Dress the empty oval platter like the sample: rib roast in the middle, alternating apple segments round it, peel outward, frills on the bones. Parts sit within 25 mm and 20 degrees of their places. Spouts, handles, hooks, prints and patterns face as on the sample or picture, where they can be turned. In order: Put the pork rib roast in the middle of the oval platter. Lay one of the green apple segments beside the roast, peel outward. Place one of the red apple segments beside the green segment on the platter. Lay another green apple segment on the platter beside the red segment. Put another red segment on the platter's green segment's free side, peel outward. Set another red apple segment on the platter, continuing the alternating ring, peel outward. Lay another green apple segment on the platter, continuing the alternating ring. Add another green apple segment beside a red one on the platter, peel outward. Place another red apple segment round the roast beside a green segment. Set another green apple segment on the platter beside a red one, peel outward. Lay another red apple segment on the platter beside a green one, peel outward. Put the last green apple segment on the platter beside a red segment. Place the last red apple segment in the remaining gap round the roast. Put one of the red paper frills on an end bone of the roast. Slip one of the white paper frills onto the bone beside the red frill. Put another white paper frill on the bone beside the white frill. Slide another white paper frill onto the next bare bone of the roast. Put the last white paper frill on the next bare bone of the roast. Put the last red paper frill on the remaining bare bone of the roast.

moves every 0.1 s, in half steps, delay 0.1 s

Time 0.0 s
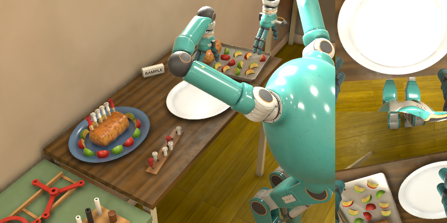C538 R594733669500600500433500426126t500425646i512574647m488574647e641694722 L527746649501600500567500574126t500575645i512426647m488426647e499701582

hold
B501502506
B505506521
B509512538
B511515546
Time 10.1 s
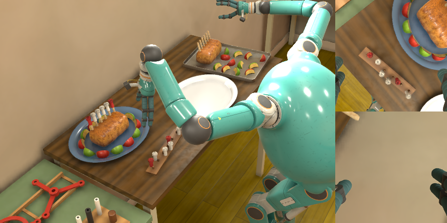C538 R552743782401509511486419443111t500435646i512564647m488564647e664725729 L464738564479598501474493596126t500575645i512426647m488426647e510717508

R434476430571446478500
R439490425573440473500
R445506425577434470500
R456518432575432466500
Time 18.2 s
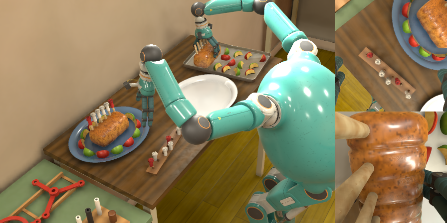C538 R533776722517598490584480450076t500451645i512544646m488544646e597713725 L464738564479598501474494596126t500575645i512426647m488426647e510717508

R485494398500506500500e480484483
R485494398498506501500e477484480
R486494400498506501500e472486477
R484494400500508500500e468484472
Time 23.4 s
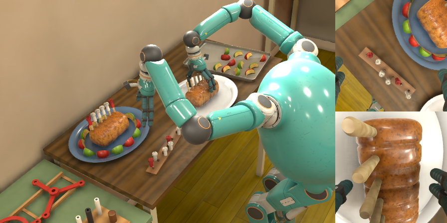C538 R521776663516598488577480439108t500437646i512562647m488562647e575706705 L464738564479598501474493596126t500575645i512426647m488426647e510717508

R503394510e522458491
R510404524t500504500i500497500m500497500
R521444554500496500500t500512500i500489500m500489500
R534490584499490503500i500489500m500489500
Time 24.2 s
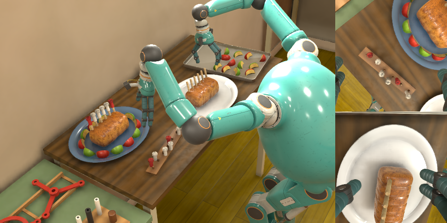C538 R533764693511599491594486469077t500450646i512544647m488544647e597705721 L464738564479598501474493596126t500575645i512426647m488426647e510717508

R548544615501412516500t500507500i500489500m500489500e581536552
R546548614501410516500t500509500i500495500m500495500e579538545
R542548602502414514500t500509500i500495500m500495500e570536535
R534544584505422511500t500505500i500499500m500499500e560530525
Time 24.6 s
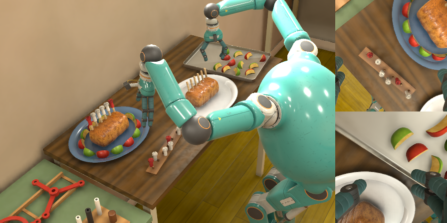C538 R543774717504600496595498532059t500459646i512535647m488536647e614713731 L464738564479598501474493596126t500575645i512426647m488426647e510717508

R522540552505442509500t500506499i500492499m500492499e538522515
R510532526504464505500t500503500i500499500m500498500
R502516508503484501500t500507499i500495499m500495499
Rt500502500i500502500m500502500
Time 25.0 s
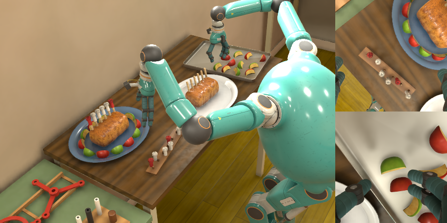C538 R546781724500600500581500559049t500465645i512531647m488531647e619717734 L464738564479598501474493596126t500575645i512426647m488426647e510717508

hold
R500500500500500500500
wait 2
R503506501500496500500
R504514501500492500500
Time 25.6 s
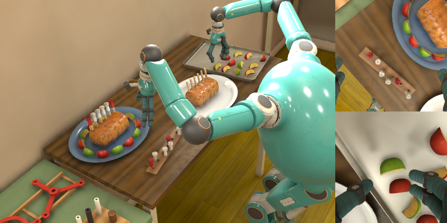C538 R546781724500600500580500560050t500466645i512533646m488533646e619717734 L464738564479598501474493596126t500575645i512426647m488426647e510717508

R503524501
R500534500
R500540500
R500540500
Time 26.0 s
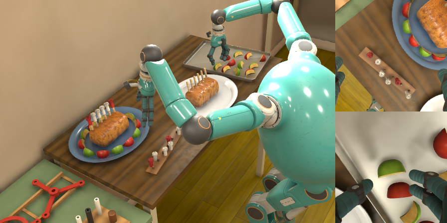C538 R547787725500600500578500562050t500466645i512533646m488533646e619720734 L464738564479598501474493596126t500575645i512426647m488426647e510717508

R500530500
R500520500t500504500i500496500m500496500
R500510500t500512500i500488500m500488500
Ri500488500m500488500
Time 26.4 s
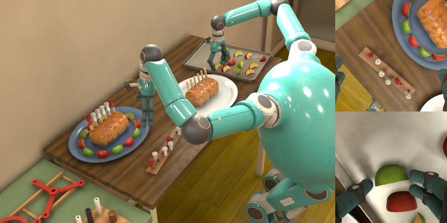C538 R547793725500600500578500562046t500468645i512531646m488531647e618721735 L464738564479598501474493596126t500575645i512426647m488426647e510717508

Rt500500499i500499500m500501500
Rt500502498i500497498m500503499
Rt500505498i500495498m500502499
hold
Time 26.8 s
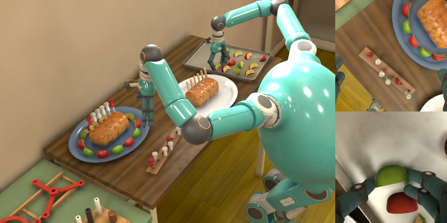C538 R547793725500600500578500562041t500470645i512530647m488527646e619721735 L464738564479598501474493596126t500575645i512426647m488426647e510717508

Rt500507499i500494499m500497500
R500496500t500506499i500493499
R500490500
R499472498t500506499i500491499
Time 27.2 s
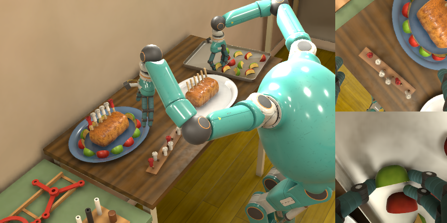C538 R547792725500600500578500562039t500471645i512530647m488524646e619721735 L464738564479598501474493596126t500575645i512426647m488426647e510717508

R494454494i500491498
R475446474500502500500e477474488
R452446448500506500500
R432462423500516500500
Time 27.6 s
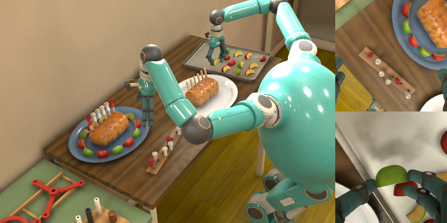C538 R542781719500600500580500560038t500471645i512530647m488524646e614717732 L464738564479598501474494596126t500575645i512426647m488426647e510717508

R418480406500526500500
R414496399500532500500e396486455
R417506400500534500500e400488447
R426514410500526500500
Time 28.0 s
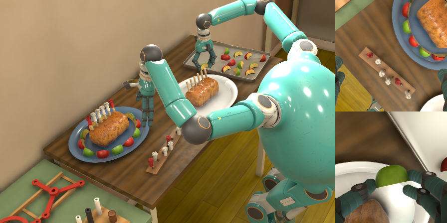C538 R523779698500600500591500541038t500471645i512530647m488524646e592714723 L464738564479598501474493596126t500575645i512426647m488426647e510717508

R438522423500514500500
R464524451
R486524475
R498516492
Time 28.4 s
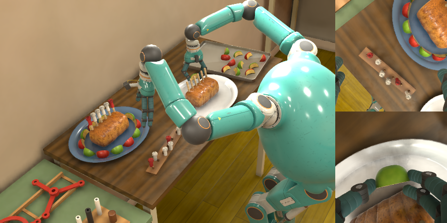C538 R514784686501600500593499535038t500471645i512530647m488524646e581716716 L464738564479598501474494596126t500575645i512426647m488426647e510717508

R499506498499500503500
R500500500
hold
hold
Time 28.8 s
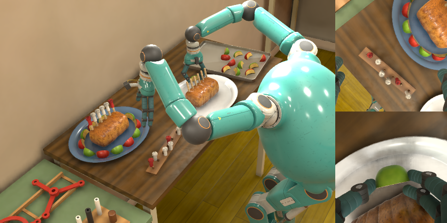C538 R514785686500600500594500535038t500471645i512530647m488524646e581716717 L464738564479598501474493596126t500575645i512426647m488426647e510717508

R503506501
R503514501
R503526501502500499500
R500532500
R500528500
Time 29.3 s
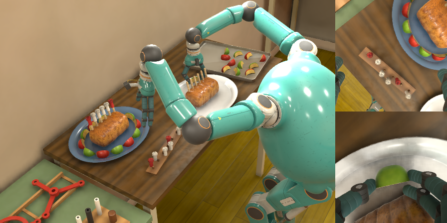C538 R515789686500600500593500536038t500471645i512530647m488524646e581718717 L464738564479598501474493596126t500575645i512426647m488426647e510717508

R500518500t500504499i500493499m500499500
R500510500t500501500i500498500
R500504500t500499500i500501500m500501500
Rt500498500i500502500m500503500
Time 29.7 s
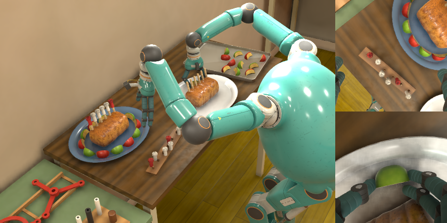C538 R515792686500600500593500536039t500471645i512531647m488523646e580720717 L464738564479598501474493596126t500575645i512426647m488426647e510717508

Rt500498500i500502500
hold
Rm500503500
Ri500499500m500504501
R500492500
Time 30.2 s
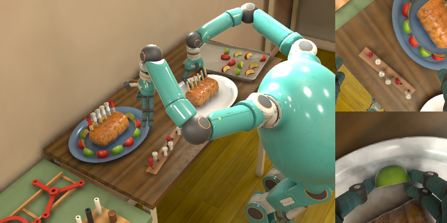C538 R515792686500600500593500536044t500469645i512532647m488527646e580720717 L464738564479598501474493596126t500575645i512426647m488426647e510717508

R501482502m500503500
R503460510i500499500m500502500
R510440520t500497500i500501499m500504500
R528428542e543464516
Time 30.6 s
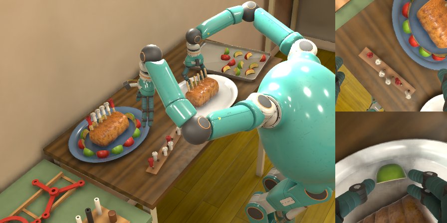C538 R516784688500600500594500535046t500468645i512531647m488531646e583716718 L464738564479598501474493596126t500575645i512426647m488426647e510717508

R549430564500496500500i500502500e566466530
R575448579499492498500e589478544
R596468581499490498500e605490549
R608492577500486500500e617502547
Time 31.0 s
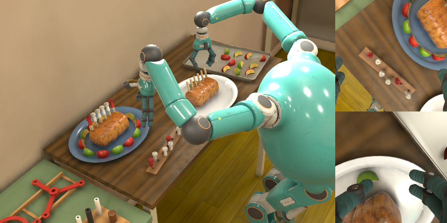C538 R531773704500600500592500540050t500466645i512533647m488533647e601711726 L464738564479598501474493596126t500575645i512426647m488426647e510717508

R612508572500484500500
R606522557499484498500
R587530544499486498500
R556534526499490498500
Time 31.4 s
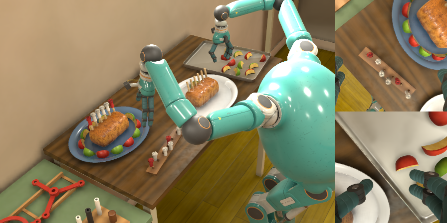C538 R553777716500600500587500550050t500466645i512533647m488533647e625715734 L464738564479598501474493596126t500575645i512426647m488426647e510717508

R524530511
R506518505502498499500
R500506500
hold
